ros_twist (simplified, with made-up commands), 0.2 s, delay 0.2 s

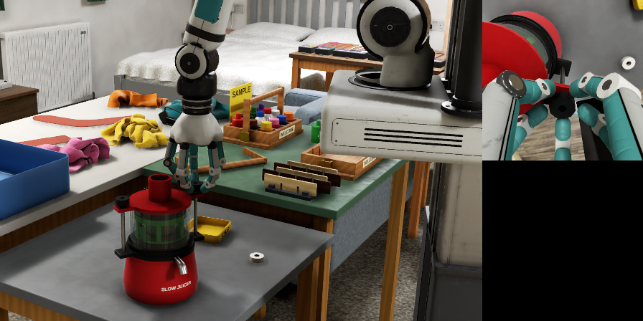R 427 -48 221, 0 0 -100, -100 -4 0, 34, tips 0 -25 146, 24 -7 146, 15 20 146, -14 21 147, -24 -7 146. Base. Camera 100 1291 712, 16 -94 -31, -98 -18 3

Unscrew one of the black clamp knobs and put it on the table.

twist: {linear: {x: 0.000, y: -0.003, z: 0.001}, angular: {x: 0.00, y: 0.00, z: 0.03}}
gripper: {position: 0.024}
thumb: {thumb_x: 0.000, thumb_y: 0.008, thumb_z: 0.000}
index: {index_x: -0.007, index_y: 0.002, index_z: 0.000}
middle: {middle_x: -0.007, middle_y: -0.010, middle_z: 0.000}
ring: {ring_x: 0.008, ring_y: -0.012, ring_z: 0.000}
little: {little_x: 0.007, little_y: 0.003, little_z: 0.000}
cmd_vel: {linear: {x: 0.000, y: 0.000}, angular: {z: 0.00}}
